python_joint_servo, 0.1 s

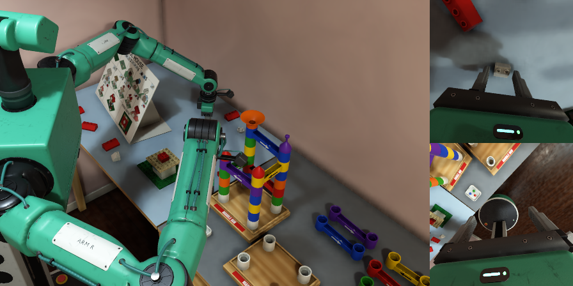R joints 96 39 -82 117 99 -98 79, 484 -129 368, 0 0 -100, 0 -100 0, 110. L joints 74 67 -107 71 95 -58 -7, 552 614 26, 0 0 -100, -17 -98 0, 48. Torso joints 668. Base. Camera 436 -921 1234, 7 75 -65, 100 -8 2
right.servo_j([1.674, 0.681, -1.438, 2.044, 1.733, -1.710, 1.381])
right.gripper.move(0.110)
left.servo_j([1.286, 1.171, -1.870, 1.234, 1.660, -1.005, -0.121])
left.gripper.move(0.048)
torso.move(0.668)
base.move(0.000, 0.000, 0.000)

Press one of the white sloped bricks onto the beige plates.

right.servo_j([1.674, 0.681, -1.438, 2.045, 1.733, -1.710, 1.381])
left.servo_j([1.272, 1.163, -1.867, 1.220, 1.665, -0.994, -0.136])
left.gripper.move(0.019)
